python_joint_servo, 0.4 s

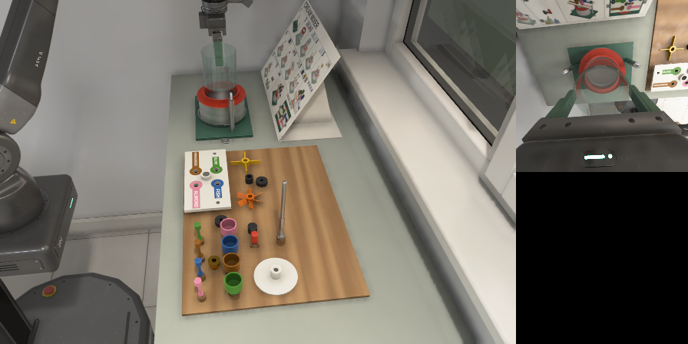R joints -43 48 50 0 82 43, 574 387 218, 0 0 -100, 0 -100 0, 99. Torso joints 458. Base. Camera 541 -761 773, 10 74 -66, 99 -12 0
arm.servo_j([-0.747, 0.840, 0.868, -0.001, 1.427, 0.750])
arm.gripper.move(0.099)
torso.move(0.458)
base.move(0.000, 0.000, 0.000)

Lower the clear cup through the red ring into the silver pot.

arm.servo_j([-0.747, 0.850, 0.883, -0.001, 1.403, 0.751])
arm.gripper.move(0.093)
